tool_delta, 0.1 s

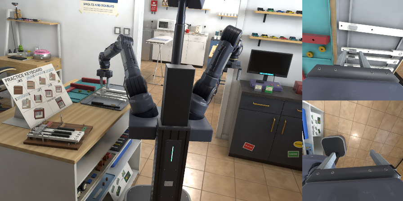R 561 436 1686, 0 100 0, 100 0 6, 110. L -313 620 1894, 0 100 -2, 97 0 -24, 38. Base. Camera 1544, 3 35 93, 100 -8 0

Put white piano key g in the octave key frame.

R500500500 L500500504500500500500 B500500500
